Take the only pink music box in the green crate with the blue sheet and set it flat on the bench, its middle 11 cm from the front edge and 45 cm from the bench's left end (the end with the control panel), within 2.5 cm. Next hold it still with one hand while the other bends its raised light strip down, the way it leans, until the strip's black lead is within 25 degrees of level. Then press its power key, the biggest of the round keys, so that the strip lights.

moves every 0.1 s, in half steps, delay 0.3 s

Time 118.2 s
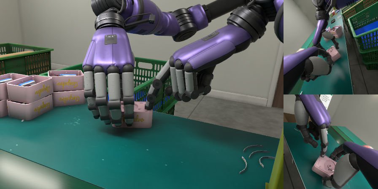C519 R487573422511599500504500400095t526520718i537642719m507642720r478639713l451643692e546517549 L533566412499600500600501503000t557364665i550307712m509430612r483434602l461434595e632523313

R501432504l500504499 L527410502e473458500
R500422508l501500500 L542410502e479464498
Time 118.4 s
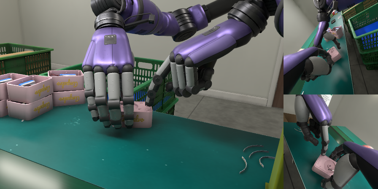C519 R487571422511599500504500400123t526507718i537656720m507657720r478657713l451660690e546516549 L533559412499600501600501504000t557364665i550308712m509430612r483434602l461434595e630521313

R494414520l500501500 L552416504e482468498
R492416535 L556430505e486474499
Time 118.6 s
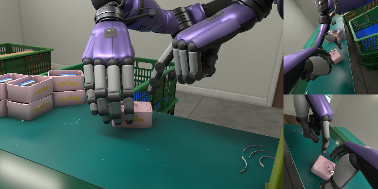C519 R487564423511599500504500400130t526504718i537660720m507660720r478661713l451663689e545514550 L535550412499600501600501504000t557364665i550308712m509430612r483434602l461434595e628516313

R486424543 L545450505e489482502
R487434545 L534468504e491486502
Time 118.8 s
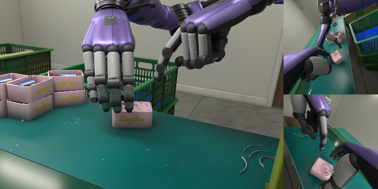C519 R487555424510599500504500400130t526503718i537660720m507660720r478661713l452662689e543510551 L541541412498600501600502504000t557364665i550308712m509430612r483434602l461434595e626513311

R490450536 L518488502
R492462527
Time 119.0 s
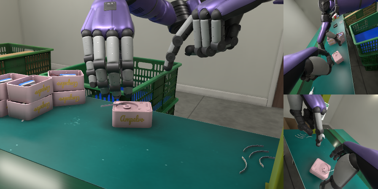C519 R485547429510600500504499400131t526503718i537660720m507660720r478661713l451664688e542506554 L546535412497600501600503504000t557364665i550308712m509430612r483434602l461434595e626511311

R497480514
R498492507
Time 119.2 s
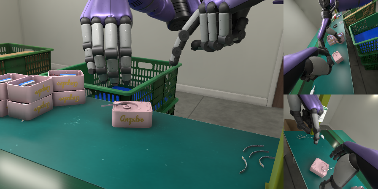C519 R484541433510600499504499400131t526503718i537660720m507660720r478661713l451664688e541504557 L548533413498600501600502504000t557364665i550308712m509430612r483434602l461434595e625510311

hold
hold
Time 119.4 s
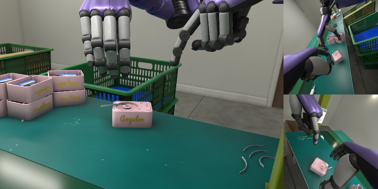C519 R483539434510599499504499400131t526503718i537660720m507660720r478661713l451664688e541503557 L548534413499600500600500503000t557364665i550308712m509430612r483434602l461434595e625510312

hold
R503498500
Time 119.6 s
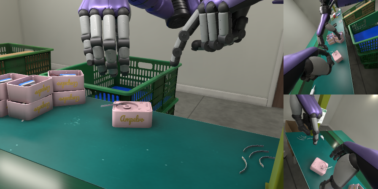C519 R483539435511599500504500400131t526503718i537660720m507660720r478661713l451664688e540502557 L548534413500600500600500503000t557364665i550308712m509430612r483434602l461434595e625510312

hold
hold
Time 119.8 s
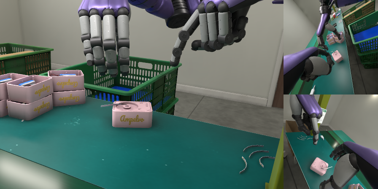C519 R483539435511599500504500400131t526503718i537660720m507660720r478661713l451664688e540502557 L548534413500600500600500503000t557364665i550308712m509430612r483434602l461434595e625510312

R503498500
hold
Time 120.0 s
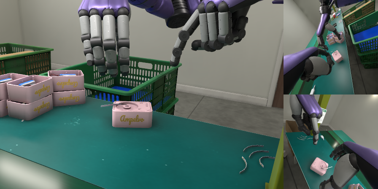C519 R483539435511599500504500400131t526503718i537660720m507660720r478661713l451664688e540502557 L548534413500600500600500503000t557364665i550308712m509430612r483434602l461434595e625510312

hold
hold
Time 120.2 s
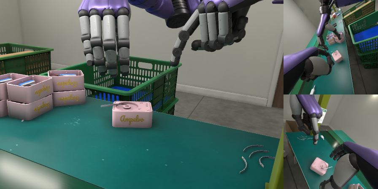C519 R483539435511599500504500400131t526503718i537660720m507660720r478661713l451664688e540502557 L548534413500600500600500503000t557364665i550308712m509430612r483434602l461434595e625510312

hold
hold
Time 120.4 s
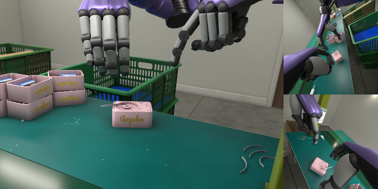C519 R483539435511599500504500400131t526503718i537660720m507660720r478661713l451664688e540502557 L548534412500600500600500503000t557364665i550308712m509430612r483434602l461434595e625510312

done
